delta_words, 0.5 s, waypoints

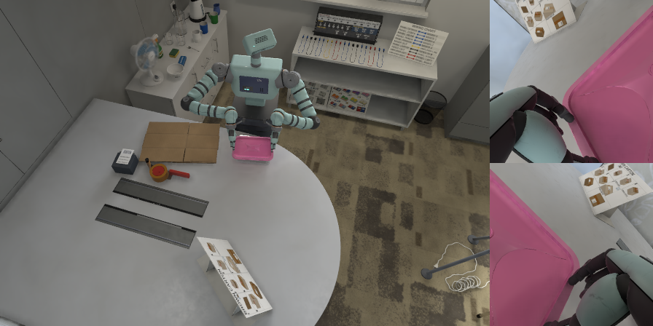R -93 1598 1251, 6 100 -1, -7 -1 -100, 34, tips 13 7 104, 13 72 106, 5 37 62. L 144 1598 1233, -5 100 0, 7 0 100, 32, tips 13 -9 104, 12 -72 105, 5 -37 62. Base. Camera 2758, -1 82 57, 100 2 0

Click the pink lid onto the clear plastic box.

R down 14 tipaway 1 close 3t500501500i500495500m500500499 L down 13 tipaway 0 close 1t498501500i500504500m500500499 B500500500
